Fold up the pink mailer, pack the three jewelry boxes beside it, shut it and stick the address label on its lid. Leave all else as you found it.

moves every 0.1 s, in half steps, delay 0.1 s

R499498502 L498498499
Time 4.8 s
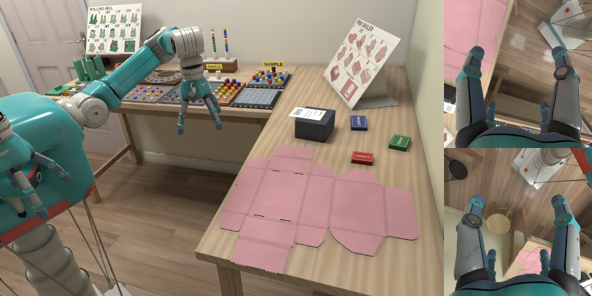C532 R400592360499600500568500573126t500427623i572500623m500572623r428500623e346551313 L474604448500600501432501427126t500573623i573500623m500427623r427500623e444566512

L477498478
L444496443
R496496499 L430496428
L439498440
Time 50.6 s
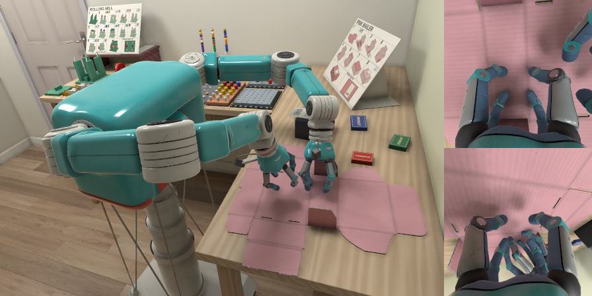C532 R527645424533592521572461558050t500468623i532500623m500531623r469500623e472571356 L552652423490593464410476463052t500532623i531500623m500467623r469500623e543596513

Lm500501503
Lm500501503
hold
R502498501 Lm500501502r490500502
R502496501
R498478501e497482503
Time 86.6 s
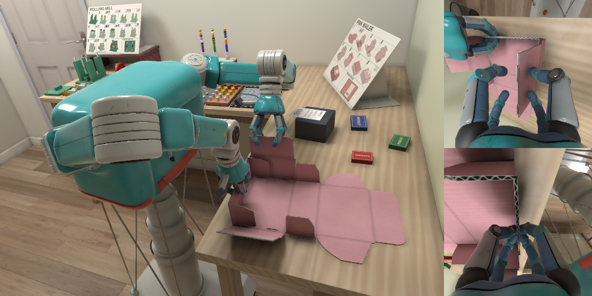C532 R495645417510596525455482588001t500493622i507500621m500508622r493500622e460557348 L519622436488591460451530582050t500531623i532500624m500468623r467500623e542607518

Lr501500500
Lr502500500
L502500501t500498500i497500499m500502500
L509502524t500495500i494500499m500505500r505500500
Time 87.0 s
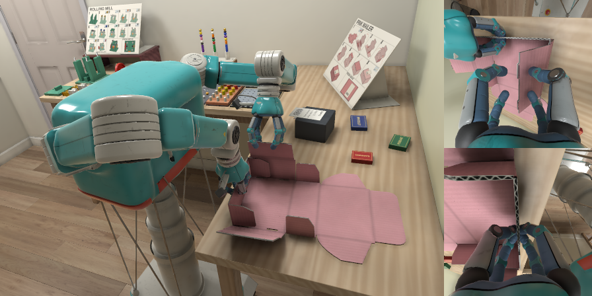C532 R495645417510596525455482588001t500493622i507500621m500508622r493500622e460557348 L518622435488591460450530582050t500532623i532500624m500468623r466500623e543607518

L520506556
L527508577t500499500i495500500m500505500r499500500
L529508582t500495499i493500498m500508498r508500498
L528500580t500494498i492500497m500508497r509500497
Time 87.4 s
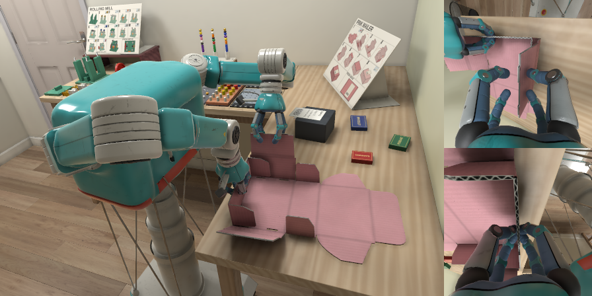C532 R495645417510596525455482588001t500493622i507500621m500508622r493500622e460557348 L523623447488591459451530582042t500528623i526500623m500473623r470500623e541608534

L526490579t500491498i491500497m500509497r512500497
L522470565t500492497i492500497m500509497r510500497
L516450545t500493498i492500498m500508498r508500498
L512460516501520490500t500505502i507500503m500493503r495500503
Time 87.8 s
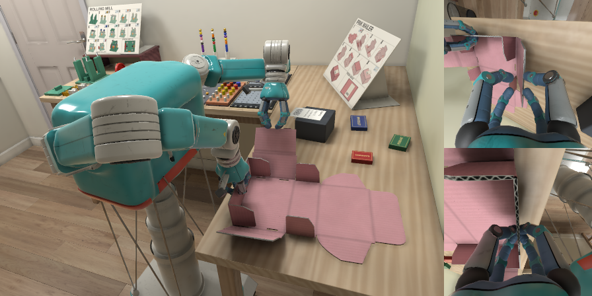C532 R495645417510596525455482588001t500493622i507500621m500508622r493500622e460557348 L527620462488590459451530581025t500520621i518500620m500482620r480500620e538607546

L513490491501548475500
L513510477501564469500m500491503
L512514474502568467500
L512514474504570468500
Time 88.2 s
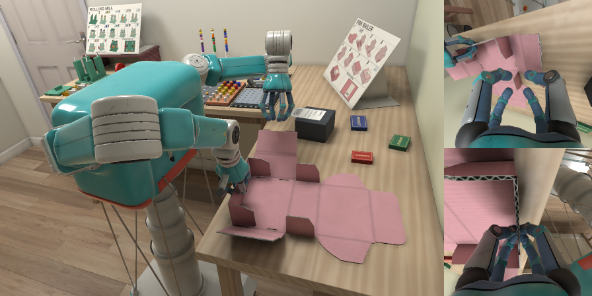C532 R495645417510596525455482588001t500493622i507500621m500508622r493500622e460557348 L530617462490592463481535592034t500524623i523500622m500477623r477500623e539604543

L512514474503570470500e509482469
L514514475502570471500e508478475
L513514477504570472500
L511514476506572475500
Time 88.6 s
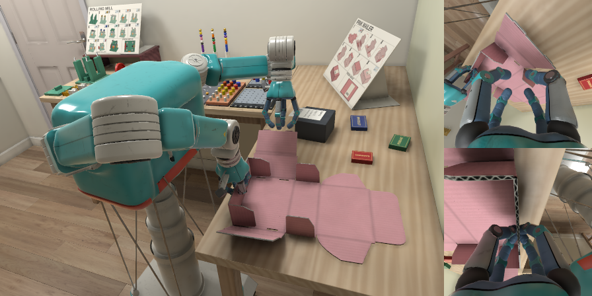C532 R495645417510596525455482588001t500493622i507500621m500508622r493500622e460557348 L532620456494595470537530588036t500525623i524500623m500476623r476500623e542602537

L511514476506572475500
L513514477505572476500e506480475
L513514477505572476500e505472476
L513514477507572477500
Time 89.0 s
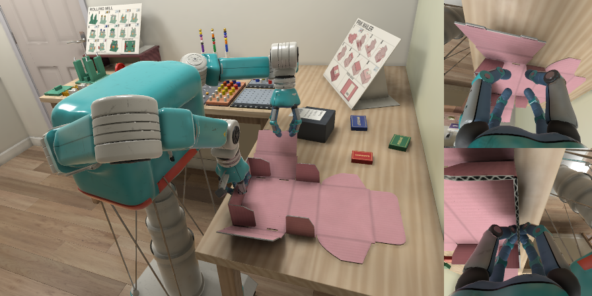C532 R495645417510596525455482588001t500493622i507500621m500508622r493500622e460557348 L534623452497597477581516556036t500525623i524500623m500476623r476500623e543600530

L511514476508574480500
L511514476510574482500
L512514474510574482500
L512514474509574484500
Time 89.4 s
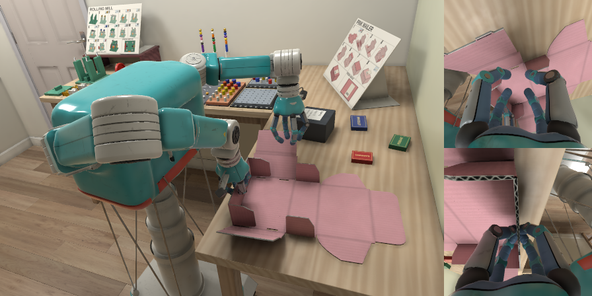C532 R495645417510596525455482588001t500493622i507500621m500508622r493500622e460557348 L537627447501599484600500506036t500525623i524500623m500476623r476500623e544598523

L513514477510574486500
L513514477512574487500
L511514476512574487500
L511512476512574489500
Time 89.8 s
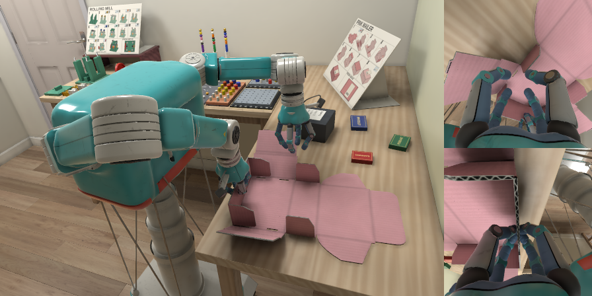C532 R495645417510596525455482588001t500493622i507500621m500508622r493500622e460557348 L540630442504600491587492452036t500525623i524500623m500476623r476500623e544597516

L511514476513574491500e497486468
L510512480511556493500e498478479
L509508484506532495500e498480485
L505504491502514499500e499486496
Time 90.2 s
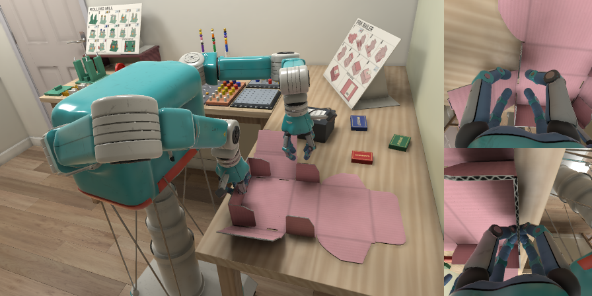C532 R495645417510596525455482588001t500493622i507500621m500508622r493500622e460557348 L542633436508600498551494414036t500525623i524500623m500476623r476500623e543593508

hold
hold
L502498501500500500500
hold
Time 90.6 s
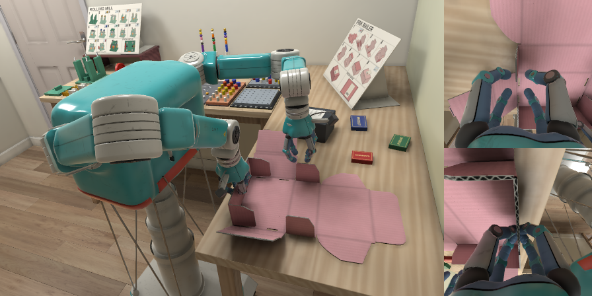C532 R495645417510596525455482588001t500493622i507500621m500508622r493500622e460557348 L542634436508600498547494412036t500525623i524500623m500476623r476500623e543592508

L504504499t500495500i496500500m500504500r505500500
L511518499
L515534498t500495500i496500500m500504500r505500500
L513540498t500495500i496500500m500505500r505500500
L511542497t500495500i496500500r505500500
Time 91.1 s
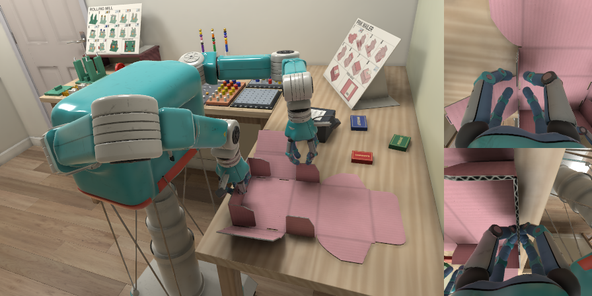C532 R495645417510596525455482588001t500493622i507500621m500508622r493500622e460557348 L544638436509600498547494412028t500520623i521500623m500479623r480500623e543594508

L507542498t500495500i496500500m500505500r505500500
L504536499t500495500i495500500m500505500r505500500
L502520501t500495500i495500500m500505500r505500500
L502506501t500495500i495500500m500505500r505500500
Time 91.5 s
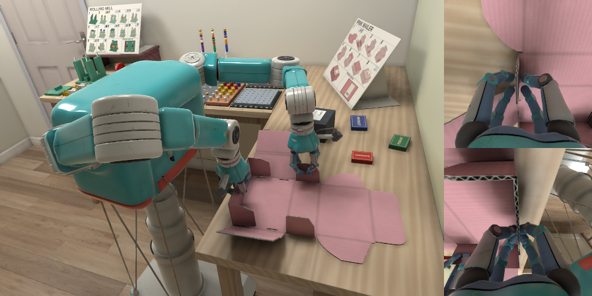C532 R495645417510596525455482588001t500493622i507500621m500508622r493500622e460557348 L546647435508600498547494412017t500514623i517500623m500484623r485500623e543598508

Lt500495500i495500500m500505500r506500500
Lt500495500i495500500m500505500r506500500
Lt500495500i495500500m500505500r506500500
Lt500500499i499500500m500501500
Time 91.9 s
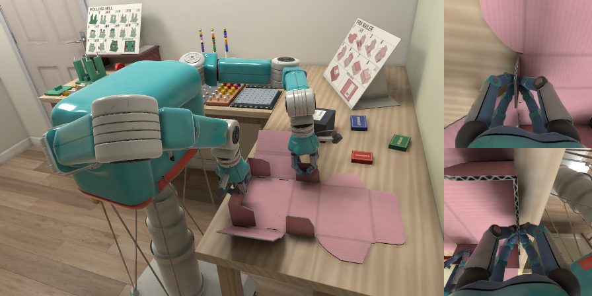C532 R495645417510596525455482588001t500493622i507500621m500508622r493500622e460557348 L546647435509600498547494412007t500509624i512500623m500488624r490500624e543599508

Lt500493495i490500494m500510494r511500493
L498498499499500498500t500485490i479500486m500521486r521500485
L487496500495500490500t500479485i471500477m500529477r529500475
L478492504493500481500t500480486i473500479m500527479r528500477
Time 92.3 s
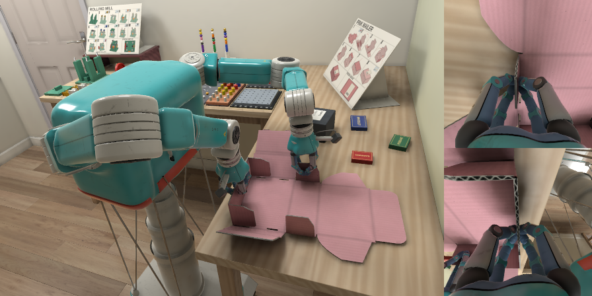C532 R495645417510596525455482588001t500493622i507500621m500508622r493500622e460557348 L545647435510599497547492412002t500507622i509500622m500491622r493500623e543599509

L473490506494500479500i474500481
L471490506494500479500t500481487m500526480
L469494505494502479500
L465496506494502479500
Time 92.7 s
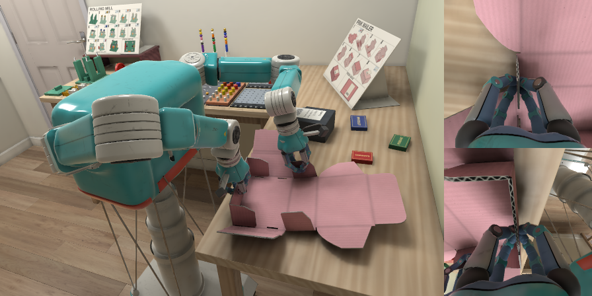C532 R495645417509596525455482587002t500493622i507500621m500508622r493500622e460557348 L542645437527596493546481413002t500507622i509500622m500492622r493500623e543598511

L463498503493502481500
L463502503493502481500
L461506503491504481500
L461508503491504481500
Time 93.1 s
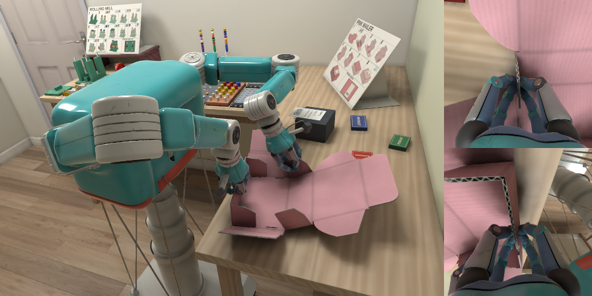C532 R494645417508596525455481587002t500492622i507500621m500508622r493500622e460557348 L537645439546588488541467415002t500507622i509500622m500492622r493500623e543597510

L461514503493504483500i473500479
L466518502494504486500
L473518500
hold
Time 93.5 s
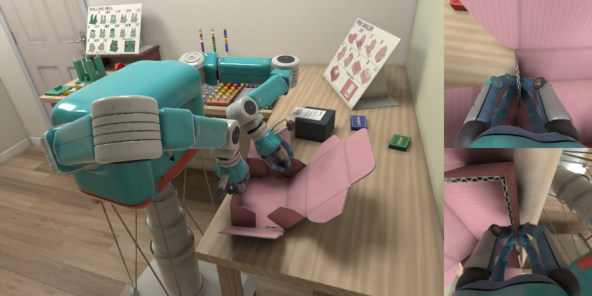C532 R494645417508596525455481587002t500492622i507500621m500508622r493500622e460557348 L533645440558580484536458416001t500507622i509500622m500492622r493500623e543598508

hold
hold
L485520500501504502500t500479485i471500478m500528477r529500475
L482524503502504501500t500478484i470500476m500529476r531500473
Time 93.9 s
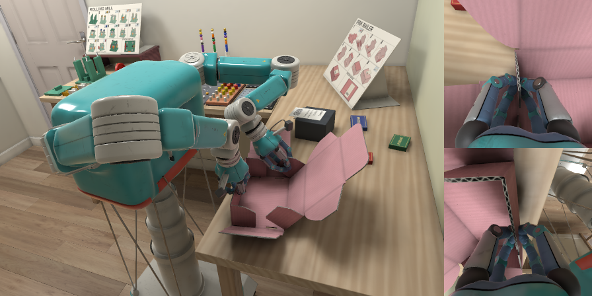C532 R494645417508596525455481587002t500492622i507500621m500508622r493500622e460557348 L533645440559579484535457417001t500507622i509500622m500492622r493500623e543599507

L478526504502502501500m500529475e498506487
L474528504502502501500e497502482
L472528504502502499500e496502478
L476528503504502499500e498500480
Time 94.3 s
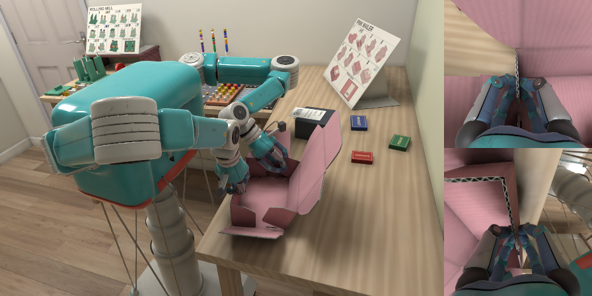C532 R494645417508596525455481587002t500492622i507500621m500508622r493500622e460557348 L530647441564575484533455417001t500506622i509500621m500492622r493500623e542597504

L483524501
L489520501
L492518500
hold
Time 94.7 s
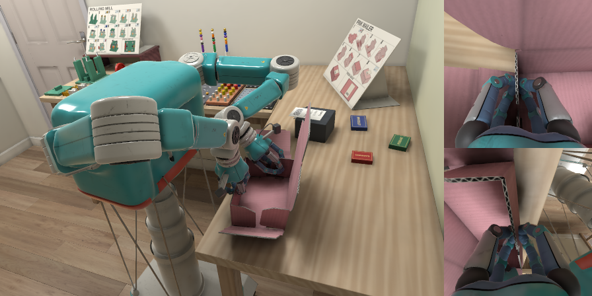C532 R494645417508596525455481587002t500492622i507500621m500508622r493500622e460557348 L528648441565574485532455417000t500506622i509500621m500492622r493500623e542597502

hold
R509522499 L491520501502502507500e500504500
R513522498 L489522503e499498496
L489522503501500509500e499496496
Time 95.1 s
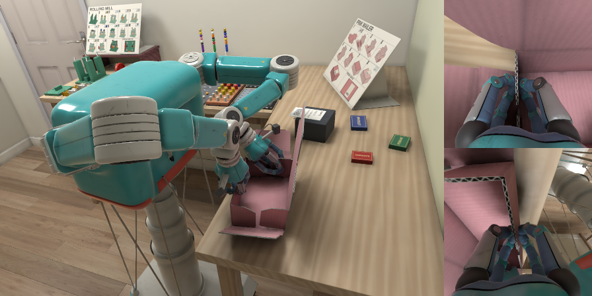C532 R494645417508596525455481587002t500492622i507500621m500508622r493500622e460557348 L528648441566574485532454417000t500506622i509500621m500492622r493500623e542597502

L491522501e499494496
L491528501503502505500e499498491
L493536502502502499500e496504484
L493538502500502494500e496504480
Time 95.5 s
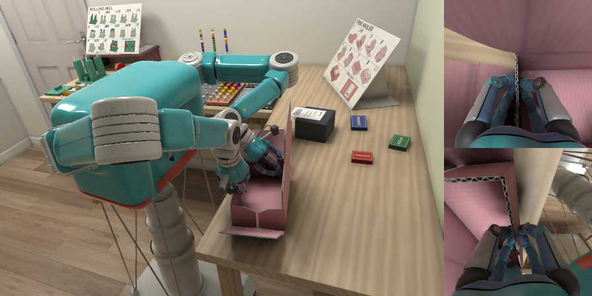C532 R495645417508596525455481587002t500492622i507500621m500508622r493500622e460558348 L527649441566574485533453418000t500506622i509500621m500492622r493500623e541594500

L497536503499504489500e492506477
L495534503500506494500
hold
hold
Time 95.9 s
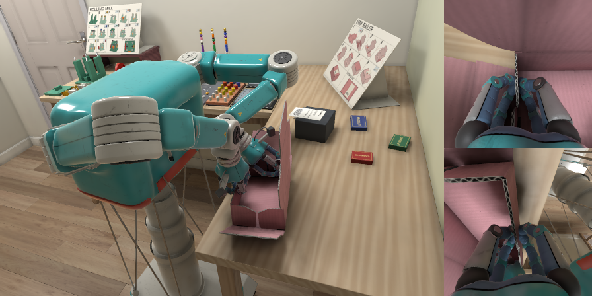C532 R495645417508596525455481587002t500493622i507500621m500508622r493500622e461557348 L527650441571569485531450419000t500506622i509500622m500492622r493500623e540592496

hold
L495532503500506500500e498510493
L495532503501506498500e496502486
hold
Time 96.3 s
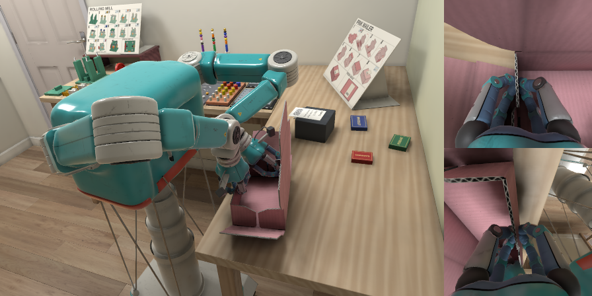C532 R495645417508596525455481587002t500493622i507500621m500508622r493500622e461558348 L527650441571569485531450419000t500506622i509500622m500492622r493500623e540591496

hold
R509508497498502499500t500517489i477500484m500476483r524500482 L497530503501506498500
R509498497500500500500t500506497i492500495m500491495r509500495e501494504
R509496499t500499500i501500500m500501500r499500500e499492504
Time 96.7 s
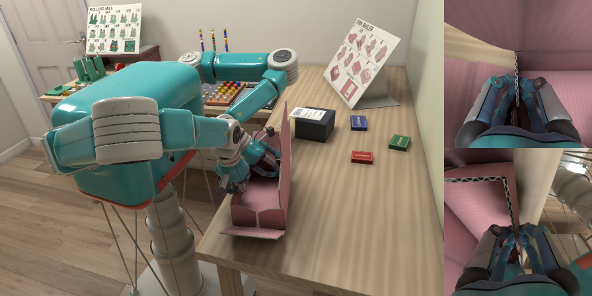C532 R495645417508597525454481587003t500493622i507500621m500509622r493500622e461558348 L527650441572568485531450419000t500506622i509500622m500492622r493500623e540590495

Rt500498500i502500500m500502500r498500500e499496502
Rt500497500i503500500m500503500r497500500
R507496498t500496500i503500500m500504500r496500500
R504478493t500486500i514500500m500514500r485500500
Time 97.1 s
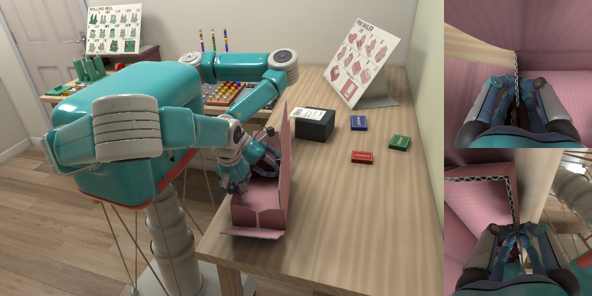C532 R495645417508596525454481587008t500490622i510500622m500511622r491500622e460557349 L527650441572568485531450419000t500506622i509500622m500492622r493500623e540590495

R502458488t500478500i525500500m500525500r479500500
R500450487t500482501i527500500m500525499r481500501
R501450490497500495500i514500501m500514500 L497530503
R521452498487500475500i503500501m500503501
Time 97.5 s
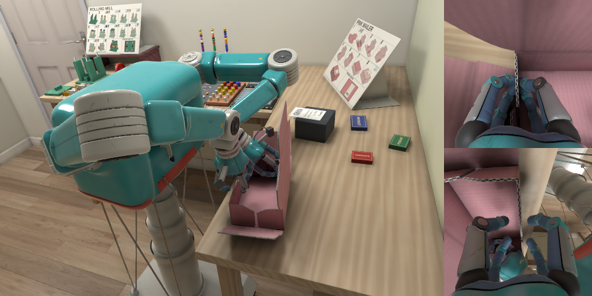C532 R495637415509596525455482587050t500470623i533500622m500533622r472500623e456554346 L527650441572568484530449419000t500506622i509500622m500492622r493500623e540590495

R544456505472500454500i497500501m500497501e495428557
R555458511464502445500
R557458511463502445500m500497500
R557458511462502447500 L497530503502504501500
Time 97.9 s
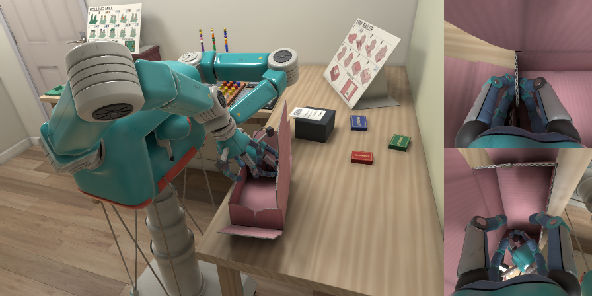C532 R505627416541591505454516588052t500468623i533500623m500533623r469500623e455541356 L527650441572567484529449419000t500506622i509500622m500492622r493500623e540590495

R557458511463502449500
R547466510474502463500
R538476505487502479500
R539486497496502493500
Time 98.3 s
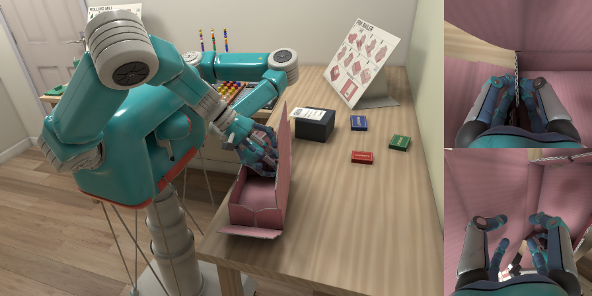C532 R516619418567573485465548581050t500468623i532500623m500532623r469500623e458534372 L527650441572567483529449419000t500506622i509500622m500492622r493500623e540590495

R545494491499500502500
R557494486502500521500
R568492483507500538500
R574496483511500545500t500499500
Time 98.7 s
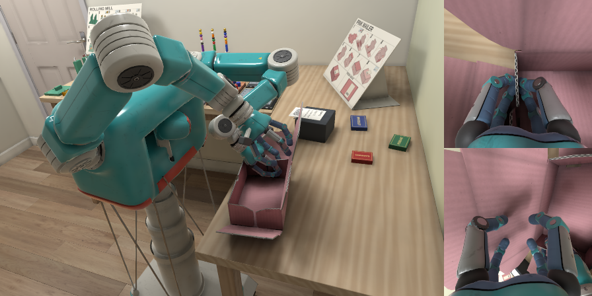C532 R528617415557581486461542582048t500470623i532500623m500532623r469500623e461537372 L527650441572567483529449419000t500506622i509500622m500492622r493500623e540590495

R574506483513500548500
R572520484513498546500t500497500
R567532487510498541500
R559546487506498527500t500497501e550572528
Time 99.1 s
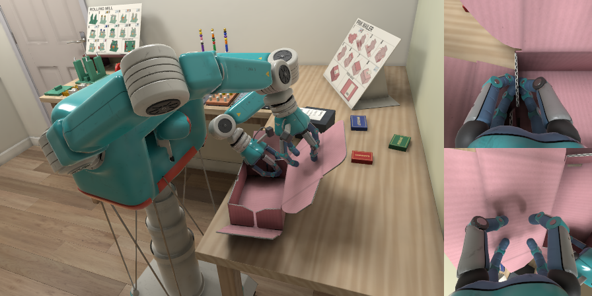C532 R540620412530595493451522584048t500470622i532500623m500532623r469500623e469548371 L527650441572567484529449419000t500506622i509500622m500492622r493500623e540590495

R552554489503500511500t500497501e536560526
R541556490501500504500t500497501e529552521
R530558492501500504500
R521554494501500504500r499500500
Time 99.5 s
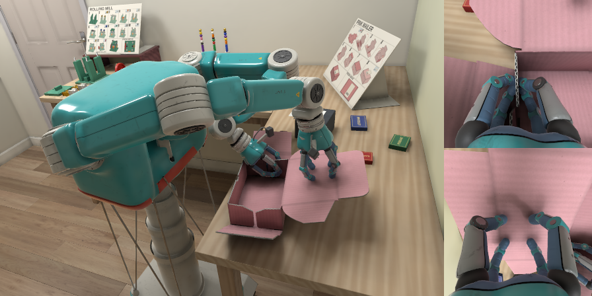C532 R549632410520598495448515584051t500467623i532500623m500532623r469500623e477562376 L527650441572567483529449419000t500506622i509500622m500492622r493500623e540590495

R514550496501500504500t500501500
R507530498
hold
R502502499500500500500t500501500
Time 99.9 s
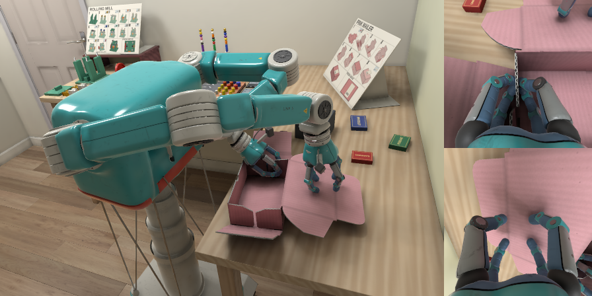C532 R551640410517598496448513585051t500467623i532500623m500531623r468500623e480570378 L527650441572567483529449419000t500506622i509500622m500492622r493500623e540590495

hold
hold
R498478501499500498500
R493456502499500496500
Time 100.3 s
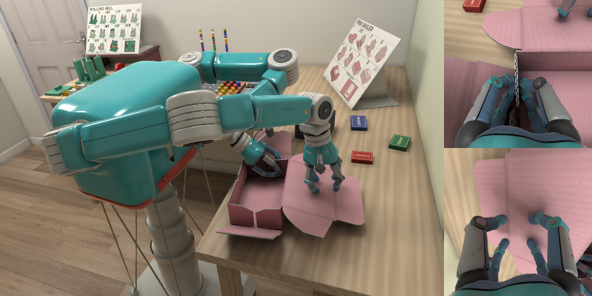C532 R551640410517598496448513585050t500468623i532500623m500531623r468500623e481570378 L527650441572567483529449419000t500506622i509500622m500492622r493500623e540590495

R486444504500500494500m500501501e483454488
R480444504500500494500m500501500e479448487
R469442507500500494500
R460442509499500496500
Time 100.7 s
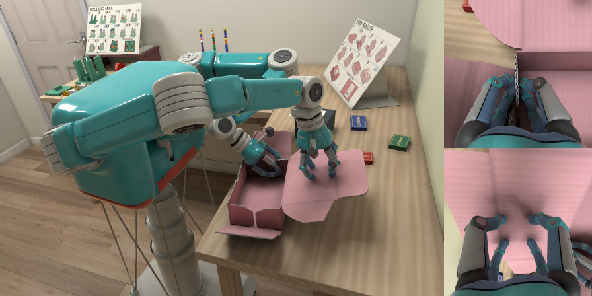C532 R548628411522597495449516584050t500468623i531500623m500532623r468500623e477561376 L527650441572567483529449419000t500506622i509500622m500492622r493500623e540590495

R460444509499500498500
R462448501
R456464466503500505500e463468457
R445478427508500509500e449476426
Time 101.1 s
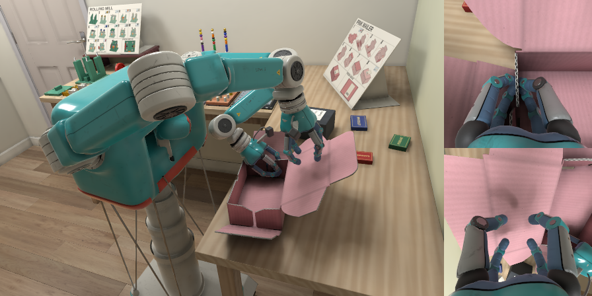C532 R537616409523597495449516584050t500468623i532500623m500532623r468500623e468549369 L526650441572567483528449419001t500506622i509500622m500492622r493500623e540590495

R438490403510500509500e440488408
R438500402508498509500e436500407
R438508402507498511500e435508413
R438510403507500511500e432512421
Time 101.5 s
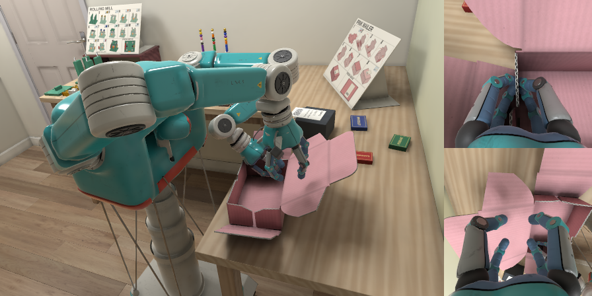C532 R525615391518598501448509585050t500468623i532500623m500532623r468500623e458547354 L526650441572567483528449419000t500506622i509500622m500492622r493500623e540590495

R436514403507500511500e430518426
R438518403509498511500e428520434
R439526404510498509500e430524441
R443534407508500509500e432528448
